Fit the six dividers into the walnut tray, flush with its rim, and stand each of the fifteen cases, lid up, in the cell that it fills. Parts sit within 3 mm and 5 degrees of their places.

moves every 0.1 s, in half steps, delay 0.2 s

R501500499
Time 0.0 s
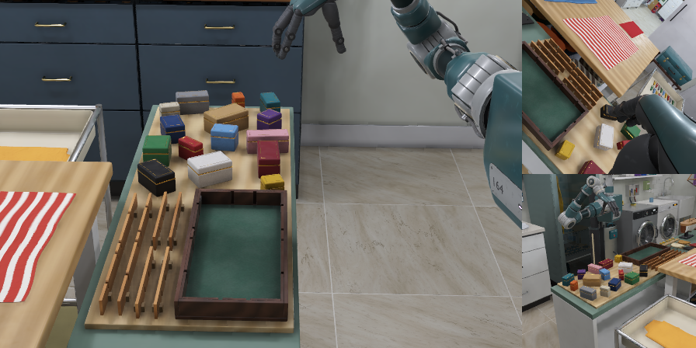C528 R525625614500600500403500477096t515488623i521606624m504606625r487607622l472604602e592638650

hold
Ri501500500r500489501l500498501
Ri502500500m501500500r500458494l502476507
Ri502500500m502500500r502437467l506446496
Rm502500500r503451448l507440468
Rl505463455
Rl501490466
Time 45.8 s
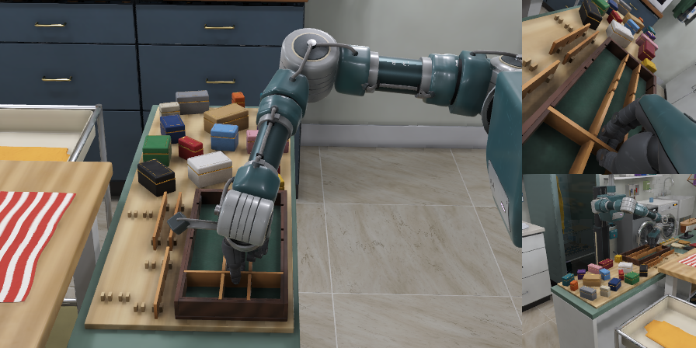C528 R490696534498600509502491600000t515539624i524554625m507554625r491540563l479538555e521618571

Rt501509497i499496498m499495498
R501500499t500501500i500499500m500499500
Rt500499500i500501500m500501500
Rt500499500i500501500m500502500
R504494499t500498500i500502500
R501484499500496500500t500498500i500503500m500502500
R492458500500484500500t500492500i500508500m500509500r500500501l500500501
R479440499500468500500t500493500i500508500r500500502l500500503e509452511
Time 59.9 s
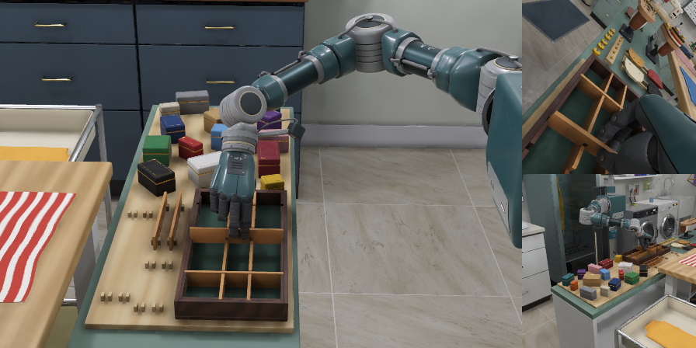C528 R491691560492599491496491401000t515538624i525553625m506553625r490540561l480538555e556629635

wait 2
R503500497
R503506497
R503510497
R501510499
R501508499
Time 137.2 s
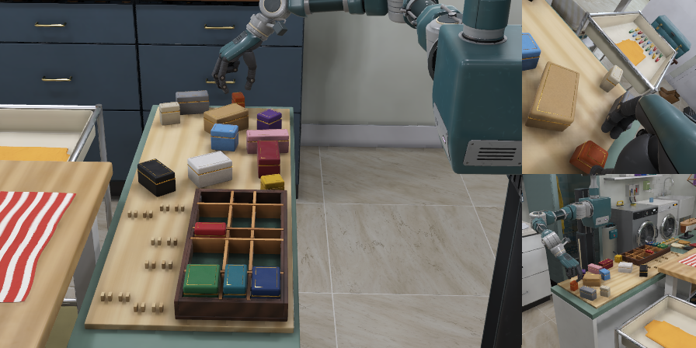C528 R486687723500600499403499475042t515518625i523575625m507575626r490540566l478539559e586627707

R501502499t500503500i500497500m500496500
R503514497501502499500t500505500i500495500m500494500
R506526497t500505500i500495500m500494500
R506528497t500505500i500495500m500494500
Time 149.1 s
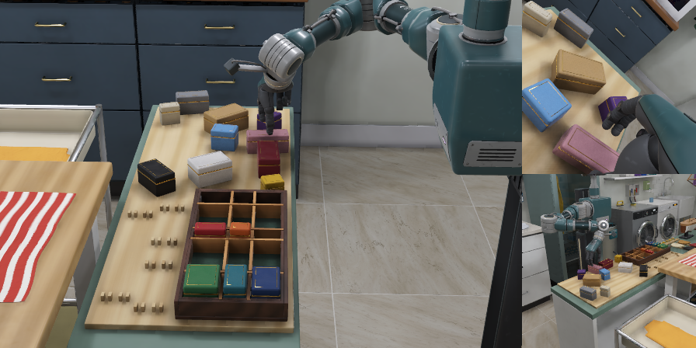C528 R505688669500600501492499600050t515514624i524579625m506579626r490541566l479539559e564631701

R501512499t500504500i500495500m500495500
Rt500504500i500495500m500495500
Rt500504500i500495500m500495500
Rt500499500i500494500m501500500
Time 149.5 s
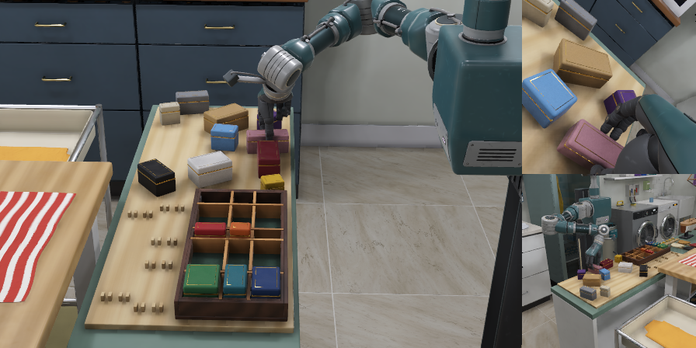C528 R505694670500600501494499600037t515519624i524572625m506571625r490541566l479539559e563632701

Rt501505499i500498499m500498499
Rt501512498i499497499m500496499r500500498l500500498
Rt501517497i499495498m499494498r500500497
Rt501515497l501500497
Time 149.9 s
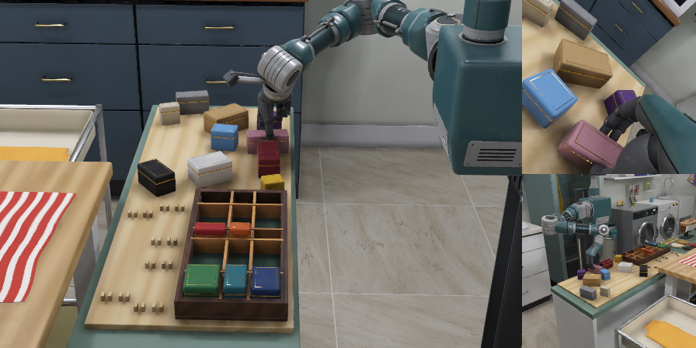C528 R505694670500600501494499600035t515519625i524568626m507569625r490541566l479539559e564632701

R501494499t501515497i499492498m500492498r500500497
R501474499r500500497l501501498
R501450496l500500498
R501430490500498500500r500500497l500500498
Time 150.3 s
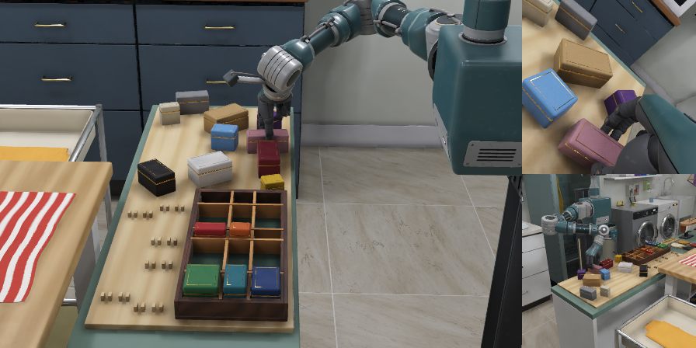C528 R505693670500600501494499600032t515522624i524569625m506569625r490541562l479540556e564632701

R498420482500494500500e494470500
R498420470500490500500r500501497l500501498
R492442431500476500500
R488468390500462500500
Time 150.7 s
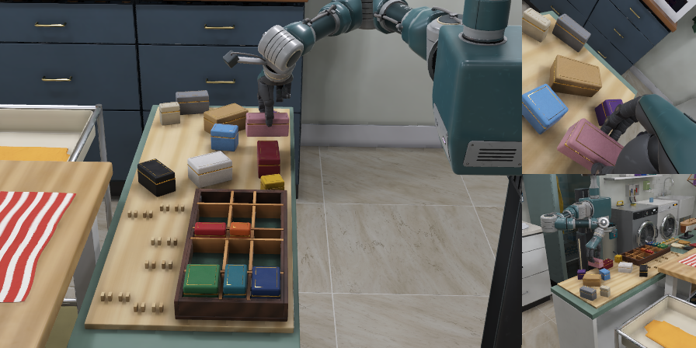C528 R505678667500600500491500600032t515522624i524569625m507569626r490540559l479540553e562627701

R486488366501456499500r499501499l500501499e413426451
R488496361500454500500e413398437
R489496366500454500500e419408426
R489500366499454499500r500501499e420448419
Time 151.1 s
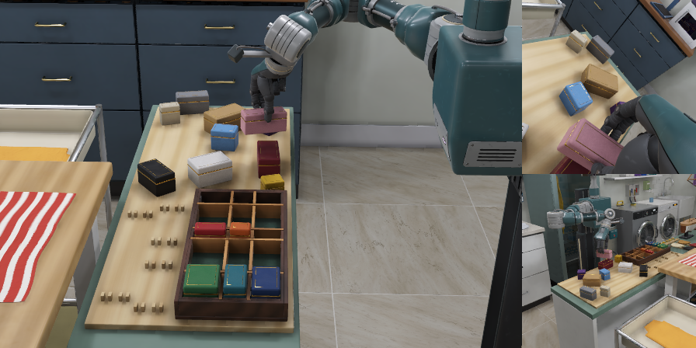C528 R502673648500600500468500595032t515522624i524569625m507569626r490541557l478541552e550620694

R486498366499454499500e424472417
R486498366500452500500e430486414
R486498363499452501500e437490410
R486500363497452500500e446494410
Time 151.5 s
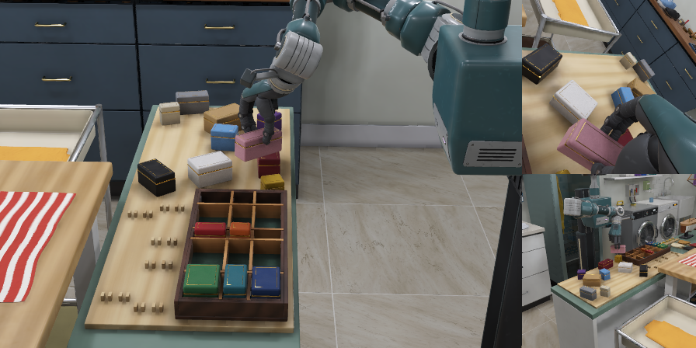C528 R499672619500600501438500578032t515522624i524569625m507569626r490542556l478542551e532606677

R486500363497454500500e453496411
R486500366499454501500e460500410
R485498364499454501500e465502410
R485498364499452501500e473506411
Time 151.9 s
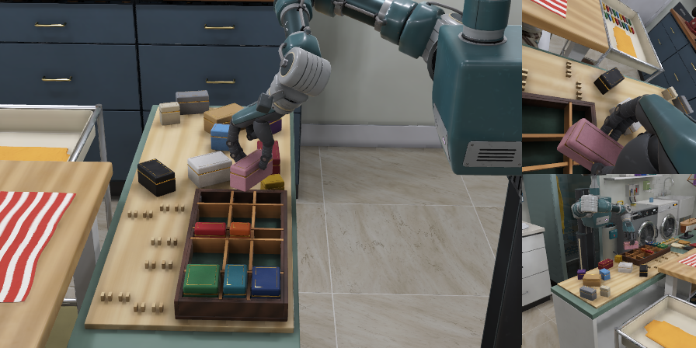C528 R495672590500600501415500552032t515522624i524569625m507569626r490543556l478542551e519604656

R484500363499452501500e475520417
R486504371497456500500
R489522405497468500500
R494540446499480501500
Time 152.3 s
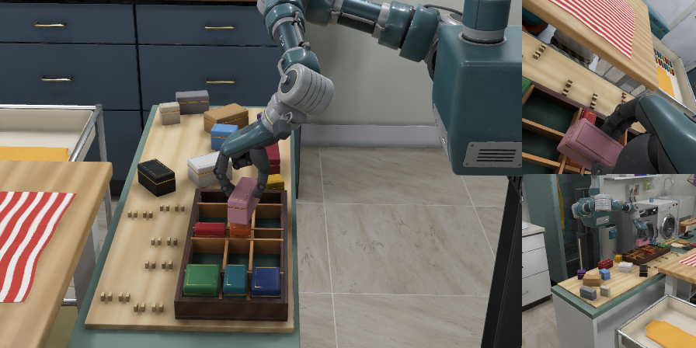C528 R492672561500600501402500520032t515522624i524569625m507569626r490543556l478542551e512606636

R498534479
hold
hold
hold
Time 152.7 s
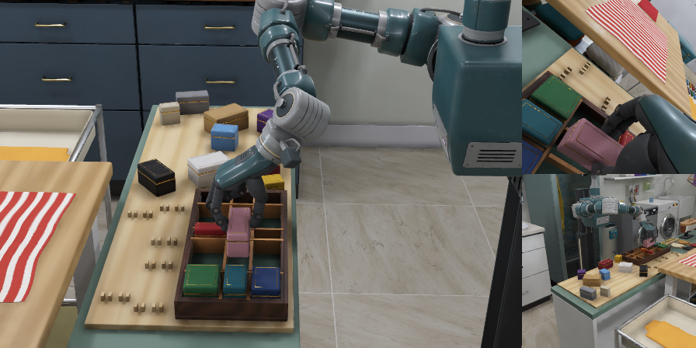C528 R490678547500600501400500503032t515522624i524569625m507569626r490543556l478542551e510611627

hold
hold
R500500500
hold
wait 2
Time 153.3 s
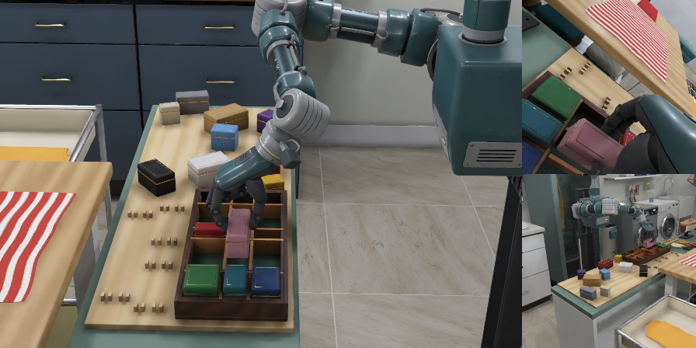C528 R490679547500600500400500504032t515522624i524569625m507569626r490543556l478542551e510611627

R500508497503500500500
R500518494507498499500
R500522494
R501518496
R501516499
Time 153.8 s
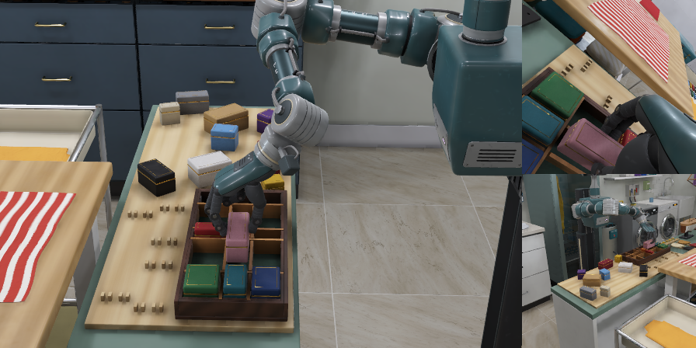C528 R490681547501600503400501503032t515522624i524569625m507569626r490543556l478542551e510612626

R503518500
R503524500
R501528499e499512493
R501526499
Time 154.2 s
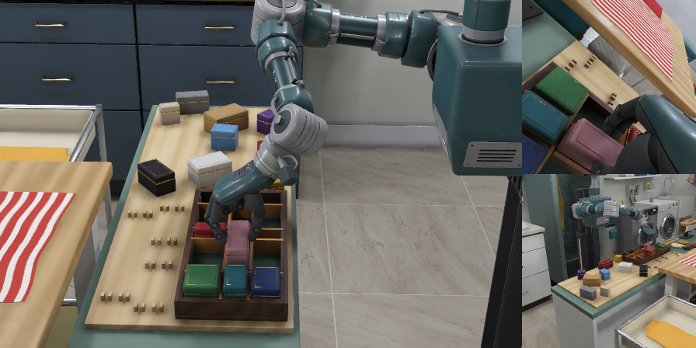C528 R490685547501600503400501503032t515522624i524569625m507569626r490543556l478542551e509615625

R501520499
R503514500
R501506499
R501502499
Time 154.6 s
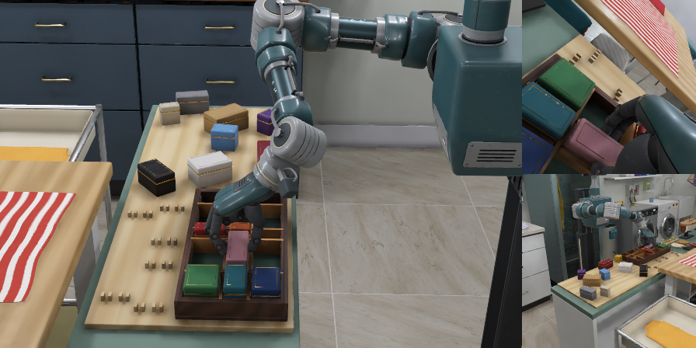C528 R489691547501600503400500503032t515522624i524569625m507569626r490543556l478542551e509617624

hold
Rt500515497i499493499m499492497
hold
Rt500511498i500495499m500494498
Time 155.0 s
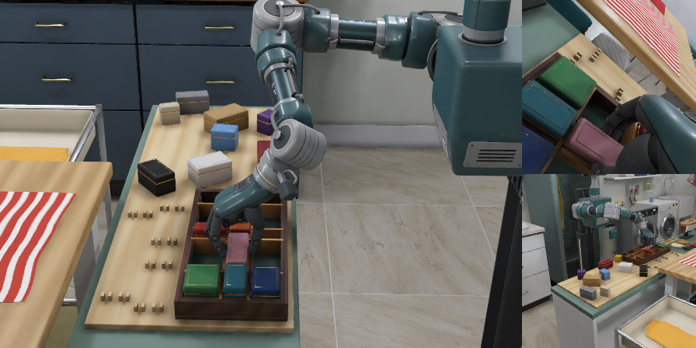C528 R489691547500600503400500503032t515522624i524569625m507569626r490543556l478542551e509618624

R503500500t500504499i500498499m500498499
R503502500t501500500i500501500m500501500
Rt500499500i500502500m500501500
R501500499t500499500i500502500m500502500
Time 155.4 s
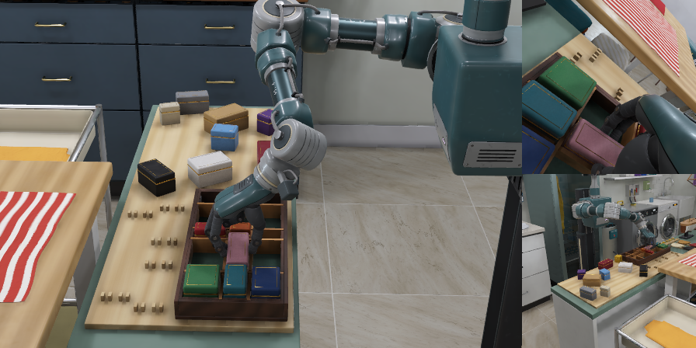C528 R489691547500600503400500503034t514521624i524569625m506569625r490543556l478542551e509618624

R501494499t500498500i500503500m500503500
R501482501t500495500i500507500m500507500r500499501l500499501
R500452511500504500500t500490500i500512500m500511500r500497503l500498504
R500430531500506500500t500486500i500515500m500515500r500498506l500499503e507458535
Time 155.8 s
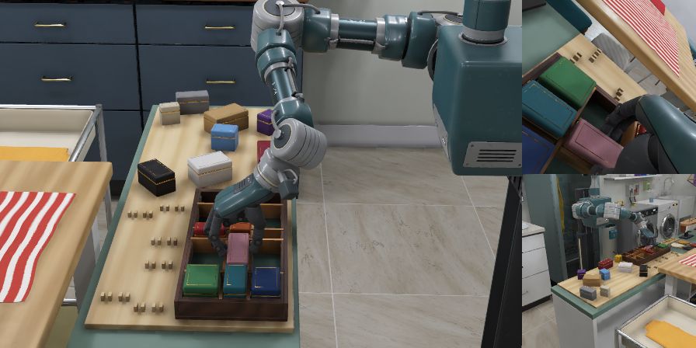C528 R489691547500600503400500503039t515518625i524572625m506572625r490543556l478542551e509618624

R498444574500512500500i500513500m500513500l501498503e513458569
R494472612500518500500r500500503l501499504
R491492632500524500500r500500502
R491498634500524500500r500500502l500501503e533496614
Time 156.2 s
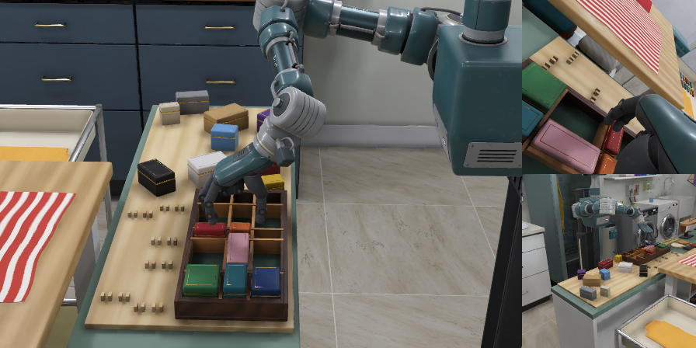C528 R489680558500600503400500509069t515505625i524589625m506589626r490540562l478539555e511611632

R494500632500522500500r500500502l500500502e543496616
R494498629500522500500r500500502e550502609
R494500629500524500500r500500502e559504606
R492500630500524500500e567504600
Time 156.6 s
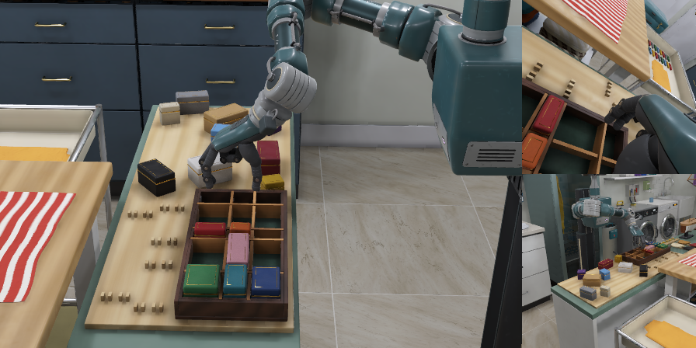C528 R487679587501600502403500526072t515504625i524590625m506590626r490540564l478539559e518610657

R492500630500522500500e576506597
R492500630500522500500
R492498630500524500500
R491498632501524501500
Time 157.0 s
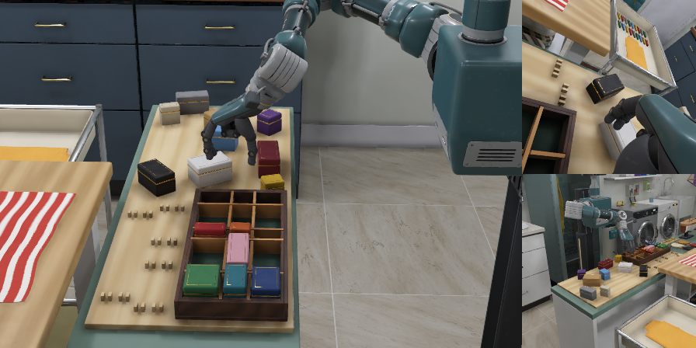C528 R485679616501600501409500542072t515503625i524590625m506590626r490540566l478539559e532611678

R491498632501522501500e585516562
R491500629501522501500e581512549
R491500629501522501500e575518541
R492498630501524501500e574520536
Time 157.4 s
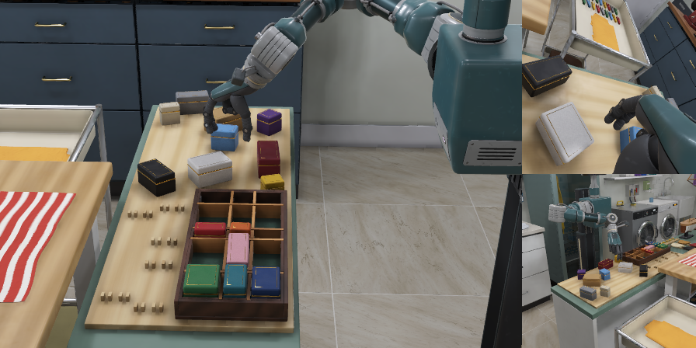C528 R483679644501600500418500557072t515504625i524590625m506590626r490540566l478539559e550615694

R491498632501524501500e567514529
R491500632500522500500
R491498629501522501500
R492502622501522501500
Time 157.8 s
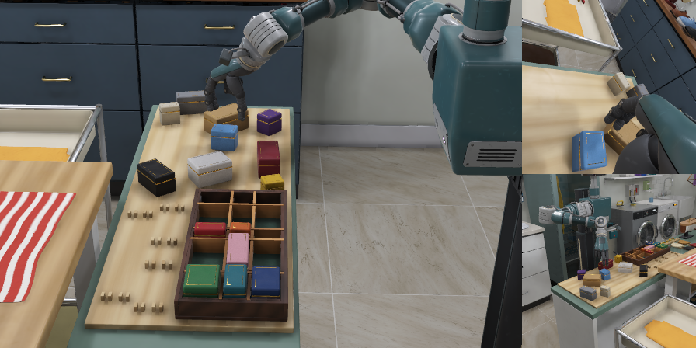C528 R481679673500600500429500570072t515504625i524590625m506590626r490540566l478539559e566618702

R495520588501516501500
R499536552501510501500
R500528520
R501508504
